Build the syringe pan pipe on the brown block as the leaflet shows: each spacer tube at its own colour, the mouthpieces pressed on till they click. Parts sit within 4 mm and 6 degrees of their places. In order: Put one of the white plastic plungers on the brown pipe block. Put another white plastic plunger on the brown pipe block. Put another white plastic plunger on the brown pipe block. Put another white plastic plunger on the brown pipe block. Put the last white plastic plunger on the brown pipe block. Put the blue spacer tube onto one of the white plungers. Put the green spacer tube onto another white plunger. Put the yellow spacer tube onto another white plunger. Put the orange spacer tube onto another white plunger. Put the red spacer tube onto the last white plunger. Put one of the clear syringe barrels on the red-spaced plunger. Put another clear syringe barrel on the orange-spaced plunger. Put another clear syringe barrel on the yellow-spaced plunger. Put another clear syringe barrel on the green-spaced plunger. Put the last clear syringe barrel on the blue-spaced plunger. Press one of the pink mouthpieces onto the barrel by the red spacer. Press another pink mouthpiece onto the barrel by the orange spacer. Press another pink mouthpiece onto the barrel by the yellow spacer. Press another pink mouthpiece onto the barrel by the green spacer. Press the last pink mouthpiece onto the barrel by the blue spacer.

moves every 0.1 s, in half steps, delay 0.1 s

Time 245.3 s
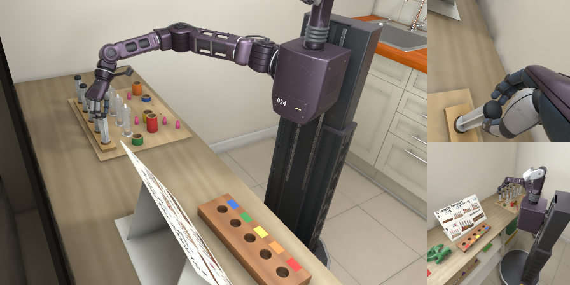C534 R413657514500600500467500406027t513520605i520559605m505559605r492534556l482533550e478604566

R504498499t500500499i500496500m500499500
Ri500496500
Rt500507499i499499500m500496499
R502492499t501515497i499497499m500493498r500500498l500500498
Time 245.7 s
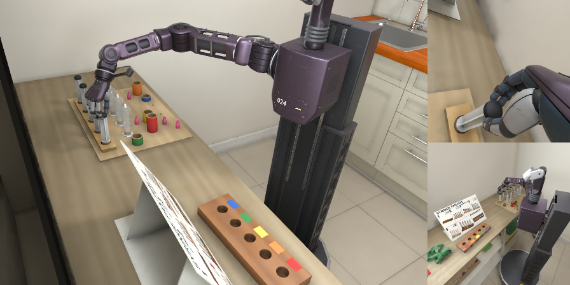C534 R413657514500600500467500406024t513520604i520556605m505557606r492533556l482533550e478604566

R502478499t501516497i499496499l501500498
R506456498i499494498m500492497r500500497e503484503
R510434492l501501498e504478505
R524426479r500500498l501500498e505476509
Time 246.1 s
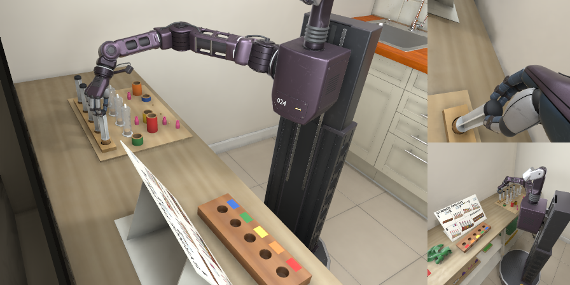C534 R414651514500600500467500406021t513523605i520556605m505556606r492533553l483533548e478601567

R549440457500498500500t501514496r500500498l500500498
R571462437t501515496i499493499m499491497r500500498l500500498
R582484425t502517495i499493498m499490496r500500498l500500498
R585496421t502518494i499492498r500500498
